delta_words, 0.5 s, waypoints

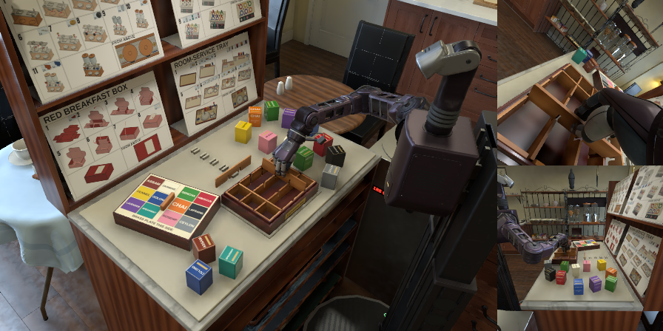R 146 909 1058, -7 100 -3, -67 -7 -74, 0, tips 13 32 104, 20 45 105, 6 45 105, -8 36 47, -18 35 43. Base. Camera 994, 2 64 77, 100 -3 0

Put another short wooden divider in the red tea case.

R left 1 down 10 tipnear 1 tipright 1 close 1t501513495i498493497m499493496r500500500l501499501 B500500500
